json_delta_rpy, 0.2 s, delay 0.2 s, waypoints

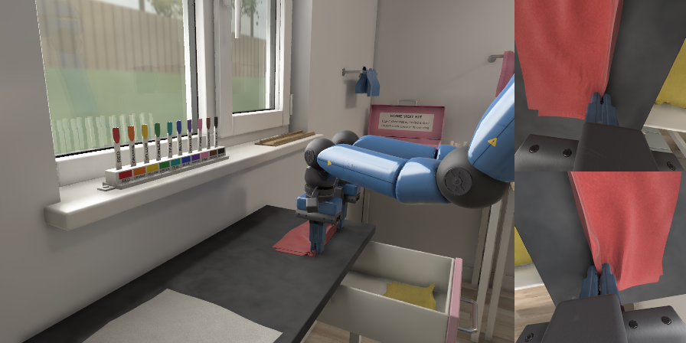R 536 -166 795, 4 -1 -100, 100 0 4, 7. L 531 10 794, 0 0 -100, -100 1 0, 2. Base. Camera 260 771 1163, 48 -84 -23, -87 -50 0

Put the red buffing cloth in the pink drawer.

{"right": {"position": {"x": 0.5, "y": -0.3, "z": 4.4}, "rotation": {"roll": 0.1, "pitch": -0.6, "yaw": 0.0}, "grip": 0.09}, "left": {"position": {"x": 2.6, "y": 0.9, "z": 2.4}, "rotation": {"roll": -0.3, "pitch": -0.4, "yaw": -0.1}, "grip": 0.00}, "base": {"forward": 0.0, "left": 0.1, "turn_left": 0.0}}
